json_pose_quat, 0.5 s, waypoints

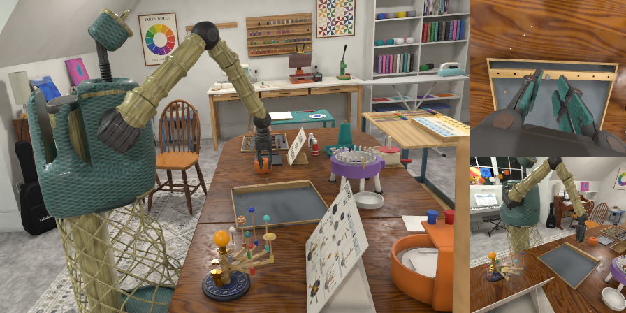R 722 43 909, 5 9 -99, 90 -44 1, 29. Base. Camera 132 -1646 1560, 24 92 -32, 96 -27 -8
{"arm": {"position": [0.722, 0.043, 0.909], "rotation": [0.025, -0.848, -0.528, -0.045], "gripper": 0.029}, "base": [0.000, 0.000, 0.000]}

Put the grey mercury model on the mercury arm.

{"arm": {"position": [0.731, 0.058, 0.879], "rotation": [0.025, -0.847, -0.528, -0.046]}}
